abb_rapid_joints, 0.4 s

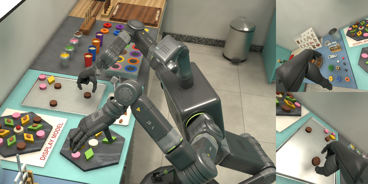R joints 144 75 -116 134 -114 89 -92, 469 -329 51, 0 0 -100, 86 -50 0, 32, tips 15 14 124, 15 79 125, 6 43 74, -10 40 66, -21 39 60. L joints 146 54 -83 92 90 -97 39, 546 287 300, 0 0 -100, -100 0 0, 96, tips 15 12 123, 21 -106 124, 4 -106 125, -13 -107 122, -28 -104 102. Torso joints 94. Base. Camera 687 1130 1139, -25 -76 -60, -96 26 7
T_ROB_R: MoveAbsJ [144.4,74.5,-116.0,134.0,-114.3,88.5,-91.9], vmax, fine, tool0;
T_ROB_R: g_MoveTo 32.3;
T_ROB_R: Set_thumb [14.9,13.9,124.5];
T_ROB_R: Set_index [15.4,79.1,125.3];
T_ROB_R: Set_middle [6.5,43.2,73.8];
T_ROB_R: Set_ring [-10.1,40.3,65.9];
T_ROB_R: Set_little [-21.3,39.4,59.6];
T_ROB_L: MoveAbsJ [145.5,53.6,-82.7,92.3,90.4,-97.4,38.8], vmax, fine, tool0;
T_ROB_L: g_MoveTo 96.0;
T_ROB_L: Set_thumb [15.1,12.0,123.1];
T_ROB_L: Set_index [21.1,-105.7,124.2];
T_ROB_L: Set_middle [4.0,-106.2,125.3];
T_ROB_L: Set_ring [-12.5,-106.9,121.5];
T_ROB_L: Set_little [-28.1,-104.4,102.2];
Set_torso [94.4];
Set_base [0.0,0.0,0.0];

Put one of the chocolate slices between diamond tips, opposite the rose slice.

T_ROB_R: MoveAbsJ [141.8,74.7,-117.1,134.6,-117.3,87.0,-90.3], vmax, fine, tool0;
T_ROB_R: g_MoveTo 25.0;
T_ROB_R: Set_thumb [14.9,18.9,124.5];
T_ROB_R: Set_index [15.4,74.1,125.3];
T_ROB_R: Set_middle [6.5,43.2,73.2];
T_ROB_R: Set_ring [-10.1,40.3,65.8];
T_ROB_R: Set_little [-21.0,39.4,59.8];
Set_base [-0.1,0.0,0.0];
